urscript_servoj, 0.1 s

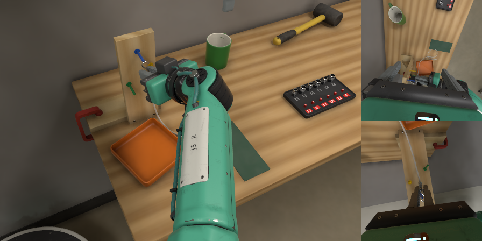R joints 57 27 -75 89 -61 47 -69, 551 83 219, -19 89 -41, -98 -21 -1, 11. L joints 76 13 -53 70 63 -116 47, 705 88 375, 0 0 -100, 0 -100 0, 110. Torso joints 810. Camera 371 -422 681, 30 57 -76, 89 -45 2
servoj([1.0004, 0.4629, -1.3146, 1.5574, -1.0689, 0.8172, -1.1971]) # right
rq_move(229) # right
servoj([1.3213, 0.2206, -0.9168, 1.2295, 1.0957, -2.0189, 0.8159]) # left
rq_move(0) # left
set_torso([0.810])

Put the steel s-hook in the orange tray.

servoj([1.0634, 0.4859, -1.3714, 1.5697, -1.1383, 0.8894, -1.1970]) # right
rq_move(255) # right
